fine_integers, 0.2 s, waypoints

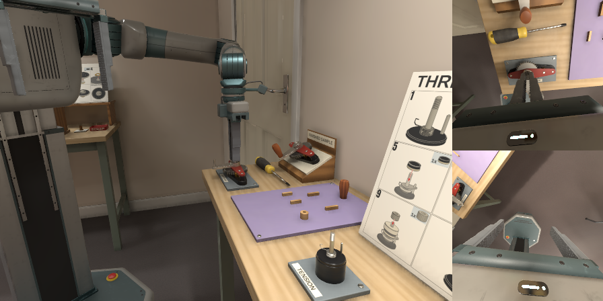R 442 -23 286, 0 0 -100, 0 -100 0, 128. L 464 395 60, -1 0 -100, 83 -56 0, 9. Base. Camera 958 -209 289, -64 73 -26, 76 65 -4
44154,-2346,28598,31397,-4,-40,12800,46377,39541,5974,27735,14724,-114,948,0,0,0

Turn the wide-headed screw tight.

44154,-2343,28618,31406,-2,-21,12800,46358,39612,5755,30889,5565,-6,27,4,2,-1
